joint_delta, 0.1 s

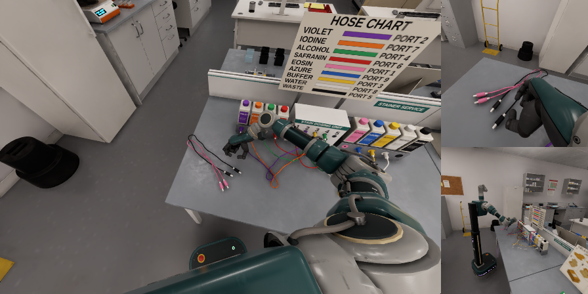R joints 30 51 -43 86 100 -69 -38, 450 -174 893, -40 23 -89, 52 86 -1, 12, tips 17 28 106, 17 66 108, 6 44 74, -10 40 66, -21 39 59. Torso joints 805. Base. Head -15 56. Camera 122 -23 1514, 54 -14 -83, -26 -97 0

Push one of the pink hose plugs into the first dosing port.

R559443459453490385403500t500499500i500500500m499500500r500500500l500500499 B500500500
